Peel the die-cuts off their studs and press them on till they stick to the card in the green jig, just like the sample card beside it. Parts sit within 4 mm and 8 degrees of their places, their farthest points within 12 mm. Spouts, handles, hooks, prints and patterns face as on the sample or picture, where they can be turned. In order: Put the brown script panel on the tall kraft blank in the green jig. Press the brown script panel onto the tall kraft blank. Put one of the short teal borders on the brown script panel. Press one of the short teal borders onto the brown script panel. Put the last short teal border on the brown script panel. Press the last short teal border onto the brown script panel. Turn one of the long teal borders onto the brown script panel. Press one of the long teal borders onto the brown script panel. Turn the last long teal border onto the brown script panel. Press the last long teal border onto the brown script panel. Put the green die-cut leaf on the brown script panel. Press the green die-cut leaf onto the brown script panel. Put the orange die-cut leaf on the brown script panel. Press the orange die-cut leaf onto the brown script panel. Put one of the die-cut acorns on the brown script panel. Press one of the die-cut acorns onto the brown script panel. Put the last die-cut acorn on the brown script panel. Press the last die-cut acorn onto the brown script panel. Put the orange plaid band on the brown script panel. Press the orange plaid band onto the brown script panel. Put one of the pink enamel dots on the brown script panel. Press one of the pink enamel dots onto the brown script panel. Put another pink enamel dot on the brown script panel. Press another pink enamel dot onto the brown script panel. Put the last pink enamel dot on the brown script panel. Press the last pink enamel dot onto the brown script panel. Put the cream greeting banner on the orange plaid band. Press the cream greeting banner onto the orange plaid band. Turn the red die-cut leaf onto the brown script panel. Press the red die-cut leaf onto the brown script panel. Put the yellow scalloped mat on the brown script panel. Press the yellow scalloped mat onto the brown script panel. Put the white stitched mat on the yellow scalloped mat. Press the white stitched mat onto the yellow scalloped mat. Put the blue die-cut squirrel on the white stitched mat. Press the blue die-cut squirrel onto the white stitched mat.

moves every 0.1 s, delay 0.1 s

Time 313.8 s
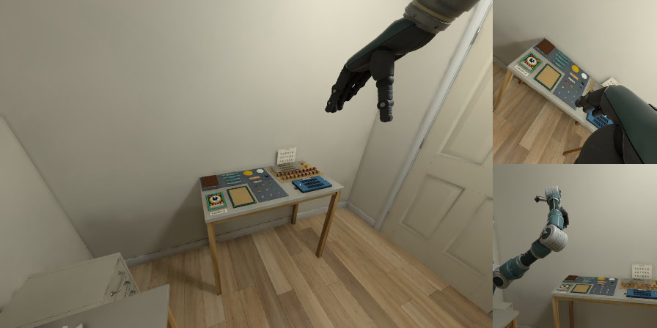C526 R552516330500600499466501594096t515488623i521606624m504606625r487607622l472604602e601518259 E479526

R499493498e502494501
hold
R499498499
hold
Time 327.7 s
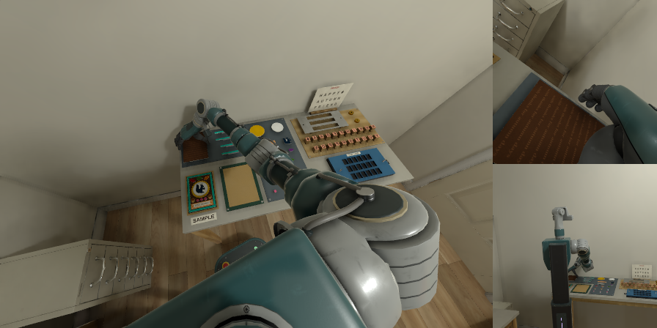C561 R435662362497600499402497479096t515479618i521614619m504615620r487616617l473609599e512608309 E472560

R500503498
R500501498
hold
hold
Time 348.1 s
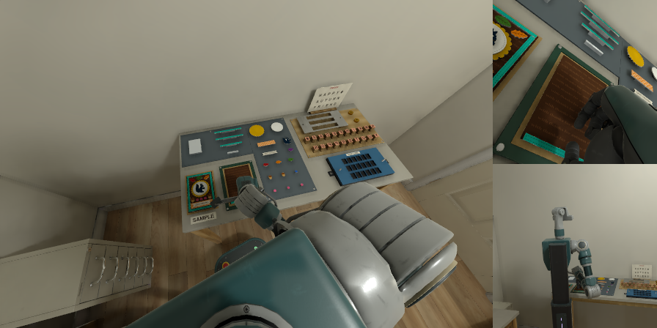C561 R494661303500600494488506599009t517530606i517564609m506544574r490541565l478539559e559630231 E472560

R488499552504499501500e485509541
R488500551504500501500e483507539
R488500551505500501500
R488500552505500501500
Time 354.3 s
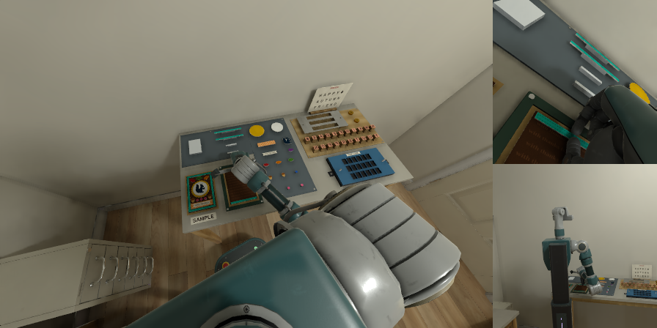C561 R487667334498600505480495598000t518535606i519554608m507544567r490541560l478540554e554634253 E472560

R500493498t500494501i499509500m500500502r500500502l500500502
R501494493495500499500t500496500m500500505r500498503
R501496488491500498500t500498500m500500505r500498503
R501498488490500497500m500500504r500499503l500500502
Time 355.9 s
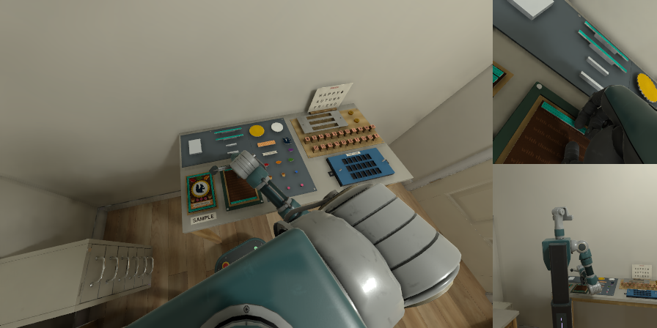C561 R488665329501600491480509598009t518530606i517564609m507543574r490540566l479539559e552634255 E472560

R492487536504501501500i500500499
R489492547506502501500
R487497553507502501500
R487499555507502501500
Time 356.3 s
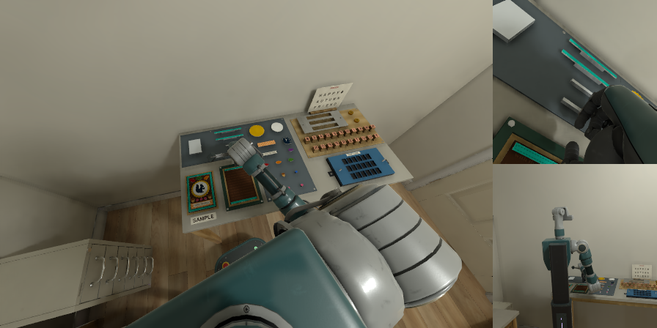C561 R485661345500600497482503598009t518530606i518564608m507544574r490540566l479539559e547634264 E472560

R487499554507502501500
R488499553507502501500
R489501547507502501500
R491504540506502501500
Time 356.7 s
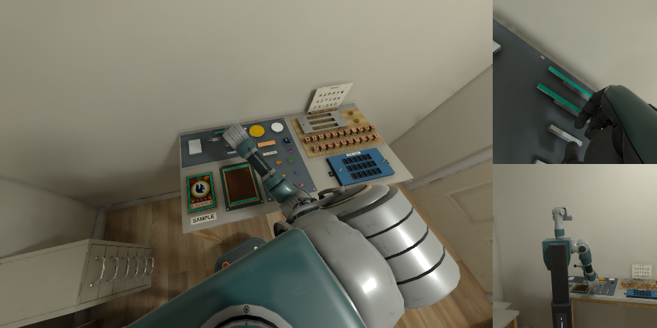C561 R480661367499600505484494599009t518530606i518564608m507544574r490540566l479539559e539632277 E472560

R494507527504502501500
R497509514e497496509
R499509504
hold
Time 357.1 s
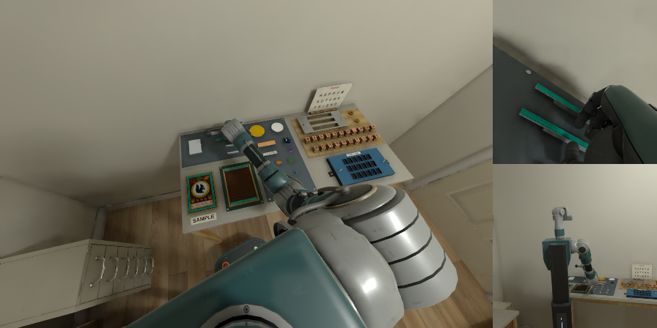C561 R479665377498600509486490599009t518530606i518564608m507544574r490540566l479539559e534629283 E472560

R499501499501500500500
hold
hold
Rt500503500i500497500
Rt500505500i501495500
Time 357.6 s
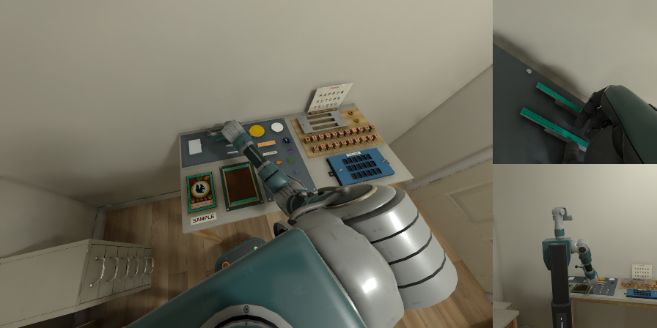C561 R478665378498599510487489599009t518530606i518564608m507544574r490540566l479539559e534629283 E472560

Ri501495500
Ri501495500
Ri500495500
Rt500496500i500495500
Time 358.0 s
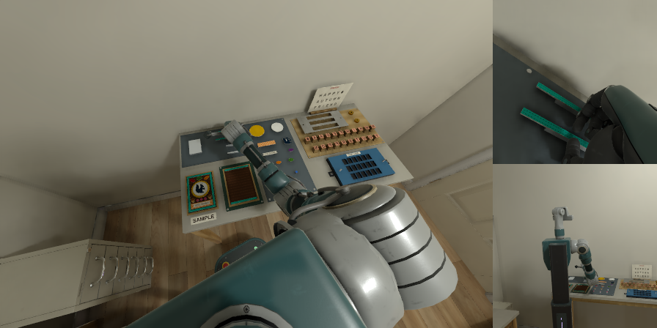C561 R478665377498599510487489599001t518534606i519558608m507544574r490540566l479539559e534629283 E472560

Rt500496500i501495500
Rt500499500i500499499
Rt500504499i500498498m500500498r500500498l500500499
Ri500499498m500500497r500500497l500500497
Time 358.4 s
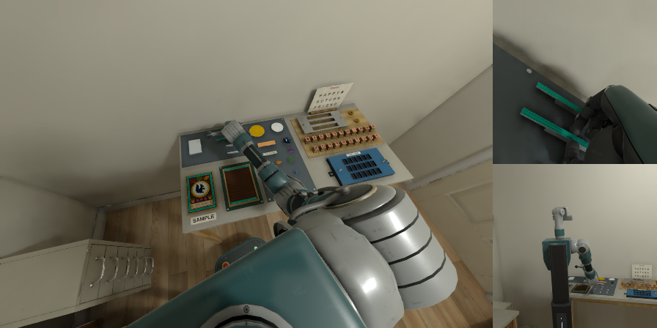C561 R478665377498599510487489599002t518532606i519554608m507544574r490540566l479539559e534629283 E472560

R500499498m500500497r500500497
Rt500503499i500498499m500500497r500500497
Rm500500497r500500497l500501498
R500498499m500500497
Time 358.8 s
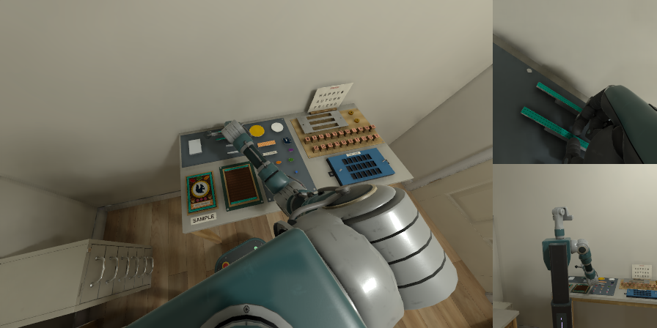C561 R478665377498599510487489599000t518535606i519554607m507544571r490540562l478539556e535629283 E472560

R500495499m500500497r500501498
R500492499l501500499
R499490499i500497499
R499492499
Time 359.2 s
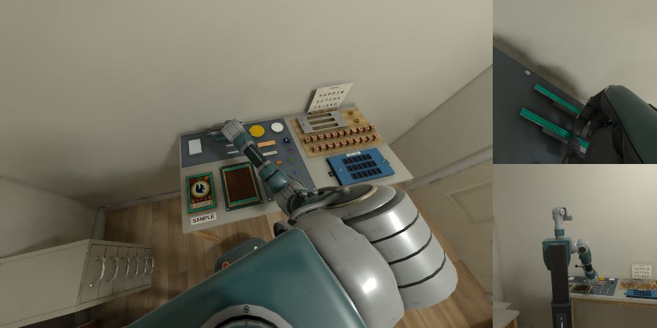C561 R478664377498599510486489599000t517535606i519554607m507544567r490541560l478540555e535629284 E472560

hold
hold
hold
R500497492500495500500
R500495485500490500500
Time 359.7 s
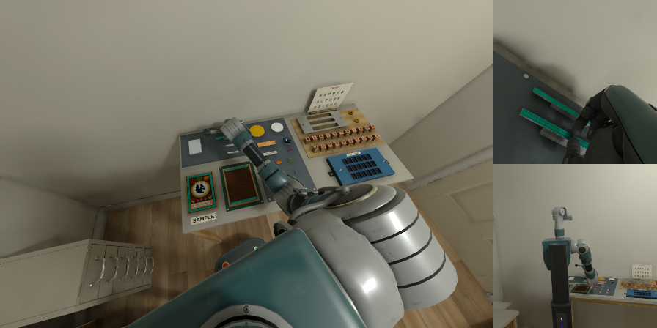C561 R478662377498599510486489599000t517535606i519553608m507544567r490541560l479540554e535629284 E472560

R500495478500485500500
R500497474499483500500
R500498471499481500500
R500499471499481500500
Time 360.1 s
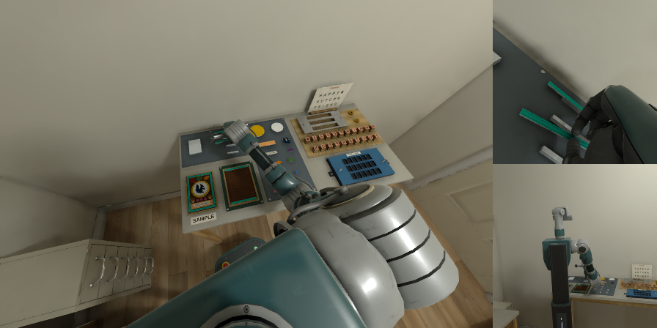C561 R478661370496599510469490595000t517535606i519553608m507544567r490541560l479540554e542629281 E472560

R499499471499481500500
R499500472499481500500
R500500472500480500500
R500500472500480500500
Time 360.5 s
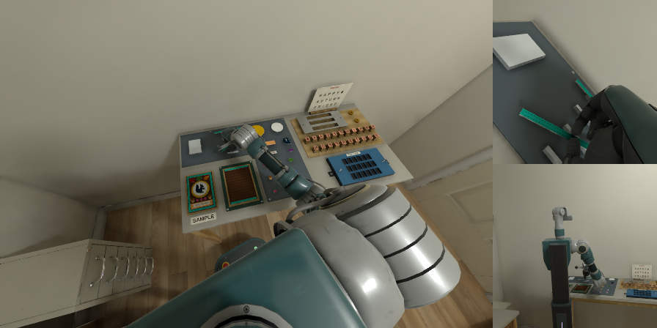C561 R478660359494600507445491583000t517535606i519553608m507544567r490541560l479540554e553628279 E472560

R500499471499481500500
R500499471499481500500
R500499471499481499500
R500500472499480499500
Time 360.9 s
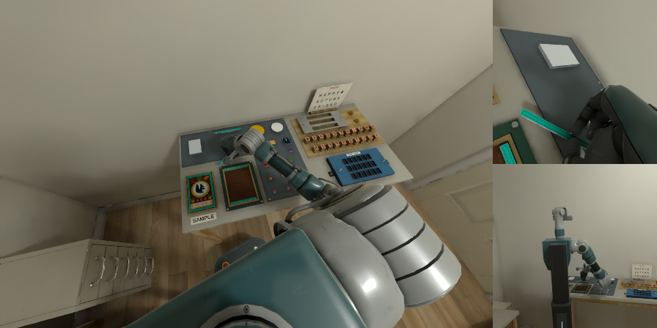C561 R478660348493600505425491566000t517535606i519553608m507544567r490541560l479540554e563625279 E472560

R499500472499481500500
R499500472500481500500
R499500471500481499500
R500499471499480499500
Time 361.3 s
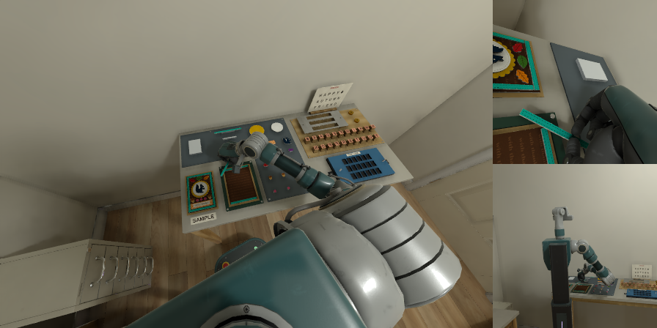C561 R477661336493600503410492543000t517535606i519553608m507544567r490541560l479540554e571620281 E472560

R500499471499480500500
R500499472499481500500
R499500471500481500500
R499500471500481499500
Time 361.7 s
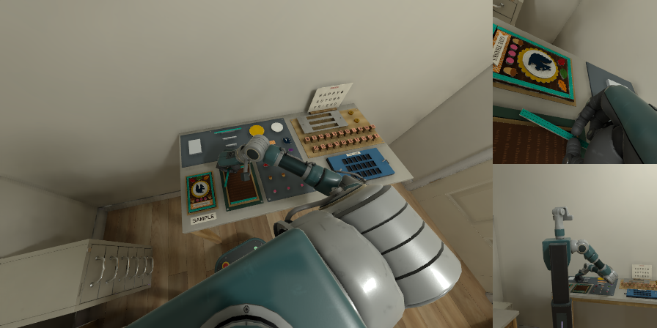C561 R477660325493600501402493518000t517535606i519553608m507544567r490541560l479540554e575616283 E472560

R500502473500482499500
R500504477500485499500
R499510482500488500500
R499514488500492500500
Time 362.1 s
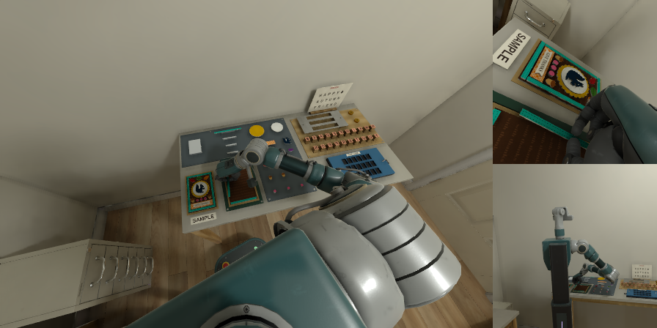C561 R477661316494600500400494495000t517535606i519553608m507544567r490541560l479540554e577614285 E472560

R499513493499496500500
R500509497
R500505499
R500502499
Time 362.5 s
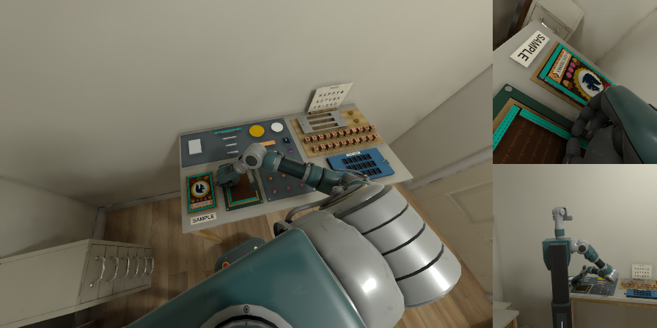C561 R477666312494600498401494486000t517535606i519553608m507544567r490541560l479540554e576615285 E472560

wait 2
Rt500501499i500499499
R499500499501500500500t500501500i500499500
Rt500499500i500501500
R499498499t500498500i500502500
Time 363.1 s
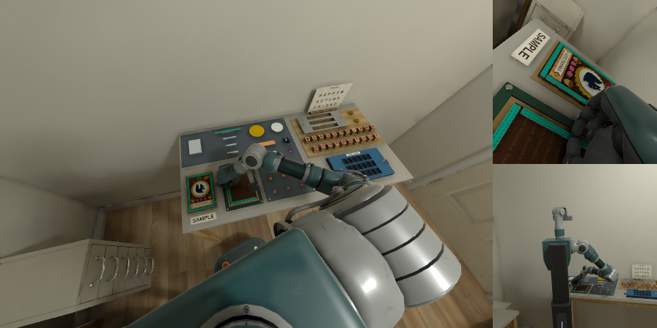C561 R477667312494600499401494486000t517535606i519554608m507544567r490541560l479540554e576615284 E472560

R500496499t500497501i500503500
R501493499500500499500t500495501i499508500m500500502r500500502l500500502
R506494500501500494500t500497500m500500504
R510496500502500490500t500500499m499500505r500501503l500500503
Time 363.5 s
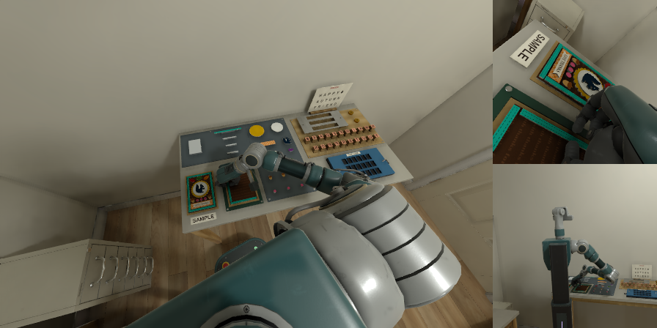C561 R477665312494600499401494486004t517531607i519557608m507544567r490541560l479540555e577614285 E472560

R510499500502500489500m499500505r500500502
R508502500501500491500t500501500r500500502
R504505500501500495500m500500502r500500502l500500501
R502509499r500500502
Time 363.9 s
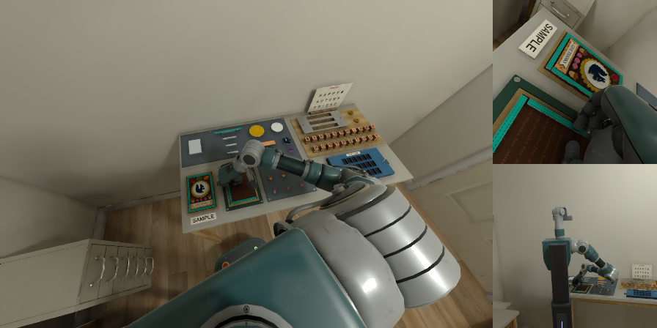C561 R482665313508600501401508486007t517531606i518563608m506543574r490541564l479540558e576613287 E472560

R500507498l500499501
Rr500499501
Ri499502502
Ri499502503l501500501
hold
R501501498i499503504
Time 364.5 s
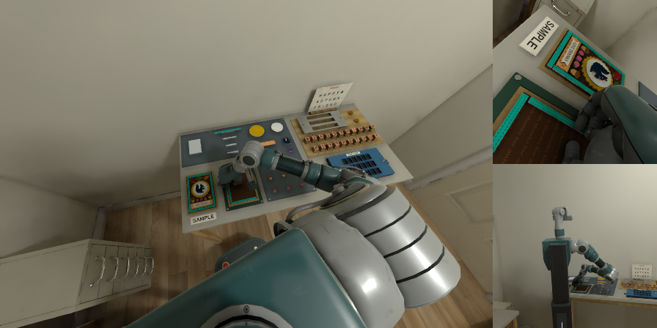C561 R481666313508600501401508486006t517531606i518561606m506543574r490540566l479539559e576614287 E472560

R502496498
R501491503500503499500
R499487512500508500500i499502502
R497487521500513502500i500500499
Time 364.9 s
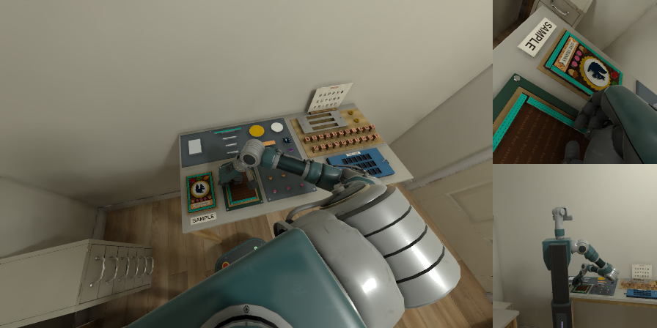C561 R482664314509600501401509489008t517531606i517564610m506543574r490540566l479540559e576613288 E472560

R497492528500517502500i500499498
R497497531500519503500
R496499533501520503500i500499499
R496500532501520503500
